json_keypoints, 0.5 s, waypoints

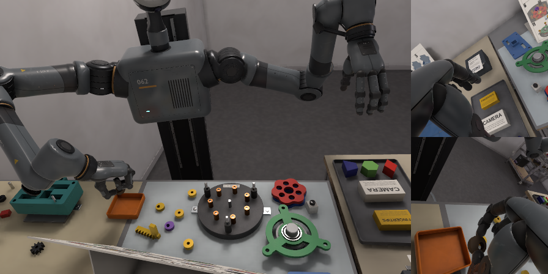R 423 -132 98, 2 1 -100, -59 80 -1, 11, tips 17 27 108, 26 64 109, 6 45 66, -13 42 58. L 369 503 282, 0 0 -100, -100 0 0, 96, tips 17 13 122, 29 -106 123, 6 -107 125, -18 -107 121. Base. Camera 994 155 663, -81 -4 -58, 3 99 -12
{"right": {"points": [420.6, -133.5, 217.7, 432.5, -144.9, 97.9, 414.0, -119.8, 97.7], "thumb": [17.3, 26.6, 107.7], "index": [25.5, 63.9, 108.9], "middle": [5.6, 44.7, 65.8], "ring": [-13.5, 42.2, 58.0]}, "left": {"points": [369.4, 503.1, 401.7, 311.4, 503.1, 281.6, 427.4, 503.0, 281.7], "thumb": [16.9, 12.6, 122.0], "index": [29.1, -106.0, 123.5], "middle": [5.6, -106.9, 124.6], "ring": [-18.0, -107.0, 121.0]}, "base": [0.0, 0.0, 0.000]}

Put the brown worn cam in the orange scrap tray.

{"right": {"points": [408.6, -145.7, 176.9, 418.2, -156.9, 57.0, 402.9, -134.0, 56.8], "thumb": [18.1, 29.7, 105.7], "index": [25.5, 61.0, 107.9], "middle": [5.6, 44.7, 65.6], "ring": [-13.5, 42.2, 57.0]}, "left": {"points": [370.5, 503.8, 401.0, 312.5, 503.8, 281.0, 428.5, 503.7, 281.0]}}
